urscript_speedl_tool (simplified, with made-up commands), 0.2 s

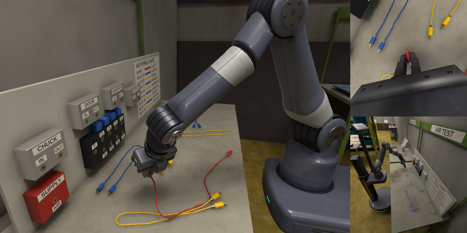R -81 381 519, -27 87 41, 82 -2 58, 13. Base. Camera 458, 0 37 93, 100 0 0

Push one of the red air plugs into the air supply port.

speedl(in_tool([-0.006, -0.247, -0.019, 0.49, 0.00, -0.82]), a=5)
rq_move(254)
set_base([0.000, 0.000, 0.00])
